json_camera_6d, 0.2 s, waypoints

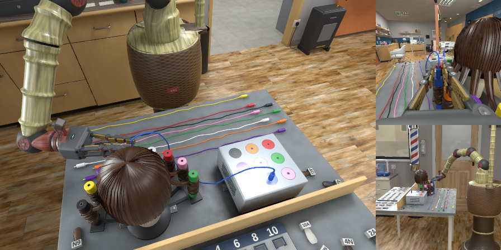R -177 60 641, 100 6 -4, -7 73 -68, 22. Base. Camera 674, -2 -68 -74
{"arm": {"position": [-0.177, 0.060, 0.641], "rotation": [0.015, -0.685, -0.729, -0.067, 0.726, -0.684], "gripper": 0.022}, "base": [0.000, 0.000, 0.000]}

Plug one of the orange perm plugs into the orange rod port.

{"arm": {"position": [-0.187, 0.057, 0.639], "rotation": [0.018, -0.682, -0.731, -0.066, 0.729, -0.681], "gripper": 0.022}, "base": [0.000, 0.000, -0.001]}
